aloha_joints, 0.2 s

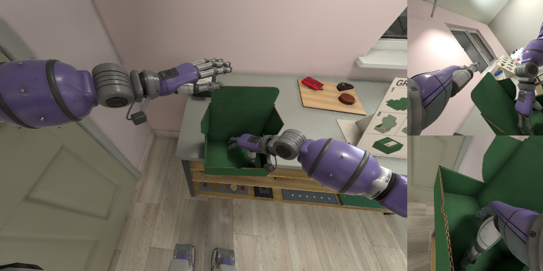R joints 52 49 -69 101 54 -36 -3, 425 -119 814, 2 2 -100, 61 79 3, 96, tips 15 -14 122, 24 105 124, 6 109 125, -10 41 66. L joints 90 61 -91 122 52 -8 25, 453 36 1088, 32 -52 -79, -41 67 -61, 28, tips 63 -99 77, 26 -139 102, 4 -146 109, -18 -139 104. Torso joints 500. Base. Head 5 55. Camera 115 7 1383, 57 5 -82, 9 -100 0
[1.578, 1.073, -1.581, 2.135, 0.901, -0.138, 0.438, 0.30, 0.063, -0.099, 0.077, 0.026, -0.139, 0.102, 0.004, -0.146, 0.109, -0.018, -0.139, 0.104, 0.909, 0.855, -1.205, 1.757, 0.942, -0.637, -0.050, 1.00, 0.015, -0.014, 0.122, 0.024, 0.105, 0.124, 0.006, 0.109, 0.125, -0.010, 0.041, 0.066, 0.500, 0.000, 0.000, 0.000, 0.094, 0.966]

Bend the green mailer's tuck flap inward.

[1.587, 1.071, -1.588, 2.131, 0.907, -0.135, 0.435, 0.32, 0.056, -0.103, 0.076, 0.026, -0.143, 0.097, 0.005, -0.152, 0.103, -0.018, -0.145, 0.097, 0.914, 0.839, -1.214, 1.732, 0.946, -0.657, -0.052, 0.95, 0.016, -0.004, 0.125, 0.023, 0.106, 0.124, 0.005, 0.104, 0.127, -0.010, 0.041, 0.066, 0.500, 0.000, 0.000, 0.000, 0.091, 0.965]
